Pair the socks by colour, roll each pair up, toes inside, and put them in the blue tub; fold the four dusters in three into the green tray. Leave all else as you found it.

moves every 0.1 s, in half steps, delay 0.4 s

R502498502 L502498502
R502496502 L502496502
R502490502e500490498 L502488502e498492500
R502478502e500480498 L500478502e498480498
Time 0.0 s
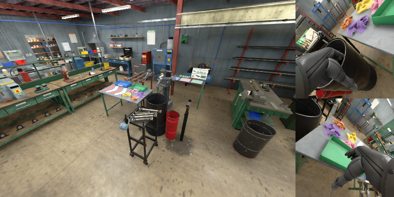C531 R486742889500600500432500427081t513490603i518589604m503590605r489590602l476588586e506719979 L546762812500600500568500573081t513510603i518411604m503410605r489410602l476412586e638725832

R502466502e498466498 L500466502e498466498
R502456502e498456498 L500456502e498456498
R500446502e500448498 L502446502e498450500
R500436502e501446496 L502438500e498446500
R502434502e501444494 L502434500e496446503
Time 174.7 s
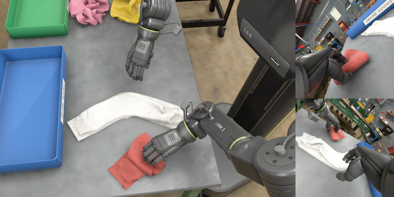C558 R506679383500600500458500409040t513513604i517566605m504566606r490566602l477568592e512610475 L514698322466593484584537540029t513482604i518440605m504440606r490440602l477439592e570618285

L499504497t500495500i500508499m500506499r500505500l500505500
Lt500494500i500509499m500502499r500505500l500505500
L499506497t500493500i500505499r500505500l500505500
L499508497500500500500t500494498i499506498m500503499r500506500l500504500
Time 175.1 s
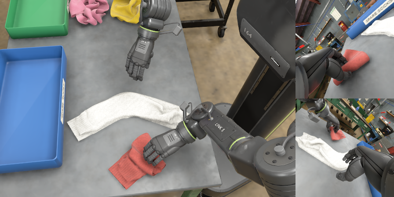C558 R506679383500600500458500409040t513513604i517566605m504566606r490566602l477568592e512610475 L514699322466593484584537540021t513479605i518445606m503445606r490446602l477446592e570618285

Lt500489497i499510497m500505499r500506499l500503500e504514497
L499508497t501485496i499512497m500506499r500506499e509518491
Lt501485496i499512497e512524490
hold
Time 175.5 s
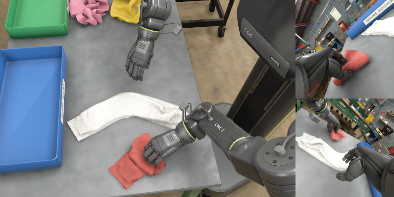C558 R506679383500600500458500409040t513513604i517566605m504566606r490566602l477568592e512610475 L513699322466593484584538540017t513477606i518447607m503447605r489451603l476452592e570618285

Li499512496m500505498r501505498l501501500
hold
Li500512496
Lt501486496l500501500
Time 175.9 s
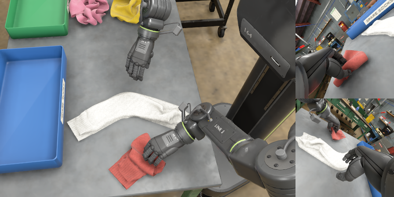C558 R506679383500600500458500409040t513513604i517566605m504566606r490566602l477568592e512610475 L513699322466593484584538540013t513474605i518449607m503449605r489454603l476455592e571620284

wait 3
L501500498505498489500
L501492498510498480500
L500482500514496471500
L501476503516496468500t500485495
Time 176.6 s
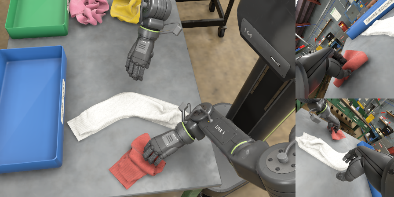C558 R506679383500600500458500409040t513513604i517566605m504566606r490566602l477568592e512610475 L513699322465592484584538540012t513474605i518449607m503450605r489454603l477456592e571621283

L501472507518492464500e498450504
L501470512521490463500e496450507
L502472519523486462500
L502474523523484462500
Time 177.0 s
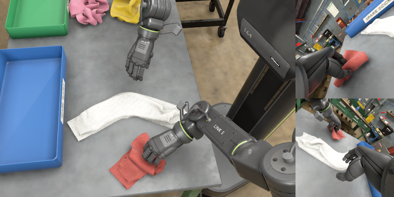C558 R506679383500600500458500409040t513513604i517566605m504566606r490566602l477568592e512611475 L513697322476596489587526543011t513474605i518450606m503451605r489455603l477457592e572616282

L500476522523484462500
L498480517522482464500
L497484510523482467500
L494488504521482470500
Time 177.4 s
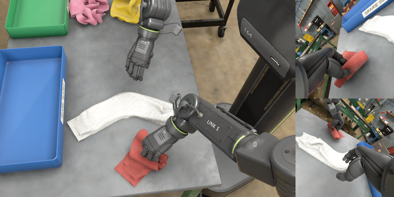C558 R506679383500600500458500409040t513513604i517566605m504566606r490566602l477568592e512610475 L514694324495600498587505549010t513474605i518451606m503451605r489456603l477457592e572610283

L493490501520482474500
L492494498518484478500e491502509
Lt501486496e496502504
hold
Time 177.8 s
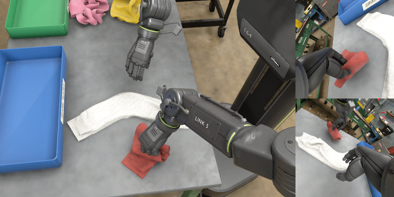C558 R506679383500600500458500409040t513513604i517566605m504566606r490566602l477568592e512610475 L514690327516598512580480557010t513474605i518451606m503451605r489456603l477457592e571607285

L501498498
hold
hold
hold
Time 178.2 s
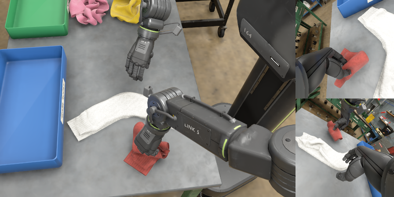C558 R506679383500600500458500409040t513513604i517566605m504566606r490566602l477568592e512610475 L512689328528593525570463561010t513474605i518451606m503452604r489456603l477457592e570607286

hold
L495500493506496492500
L487502485515492483500
L479506474521490475500
L475510470526488470500
L472514466529490470500
L474520467530490470500
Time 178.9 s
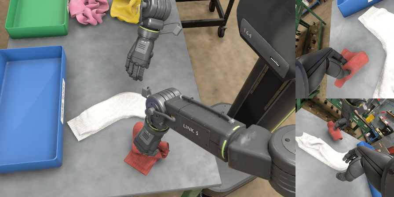C558 R506679383500600500458500409040t513513604i517566605m504566606r490566602l477568592e512610475 L512689328529592526569461561010t513474605i518451606m503452604r489456603l477457592e569608286

L477528471529492474500e474550530
L481530475524494479500e468540538
L487522485515496487500e476524530
L495510493507498495500
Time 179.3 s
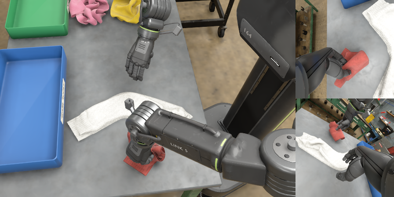C558 R506679383500600500458500409040t513513604i517566605m504566606r490566602l477568592e512610475 L508690323542581541557442558010t513474605i518452606m503452604r489456603l477457592e568614287

L502502496m500503500
hold
Ll500501500
Li499510497
